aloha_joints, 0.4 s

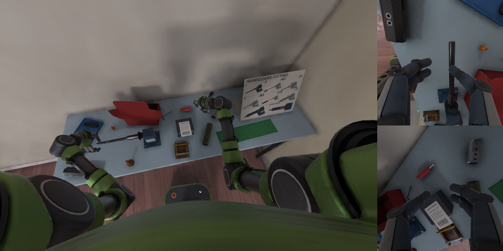R joints 1 6 97 43 -63 109, 619 -153 201, 38 8 -92, -49 -83 -27, 37, tips 0 -27 145, 12 27 147, -12 27 147. L joints 45 4 98 34 -74 129, 455 502 163, 7 -1 -100, 99 -8 7, 34, tips 0 26 146, 12 -25 147, -12 -25 147. Torso joints 835. Base. Camera 97 -7 961, 47 -6 -88, -12 -99 0
[0.791, 0.073, 1.713, 0.594, -1.285, 2.252, 0.27, 0.000, 0.026, 0.146, 0.012, -0.025, 0.147, -0.012, -0.025, 0.147, 0.022, 0.103, 1.696, 0.750, -1.096, 1.907, 0.30, 0.000, -0.027, 0.145, 0.012, 0.027, 0.147, -0.012, 0.027, 0.147, 0.835, 0.000, 0.000, 0.000]

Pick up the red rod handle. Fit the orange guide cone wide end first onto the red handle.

[0.794, 0.071, 1.717, 0.596, -1.287, 2.250, 0.27, 0.000, 0.027, 0.145, 0.012, -0.025, 0.147, -0.012, -0.025, 0.147, 0.022, 0.099, 1.703, 0.749, -1.098, 1.909, 0.30, 0.000, -0.028, 0.145, 0.012, 0.027, 0.147, -0.012, 0.027, 0.147, 0.835, 0.095, 0.008, -0.001]
